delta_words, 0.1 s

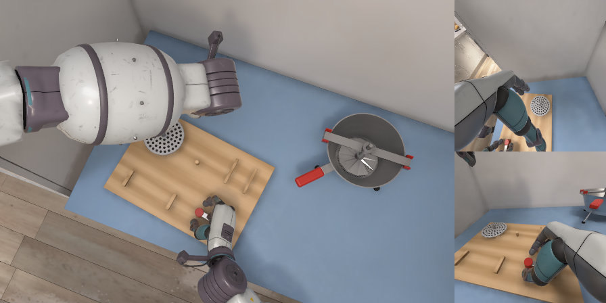R -72 1110 134, -48 83 30, 54 0 84, 23, tips 21 28 153, 22 88 155, 9 55 93. L -99 868 346, 17 97 19, 98 -18 2, 119, tips 21 14 152, 30 -130 154, 6 -130 154. Base. Camera 1156, 0 96 27, 100 0 0

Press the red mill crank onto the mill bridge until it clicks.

R left 2 down 11 away 1 tipaway 0 open 1t500500500i500500500m500500500 L right 0 B500500500
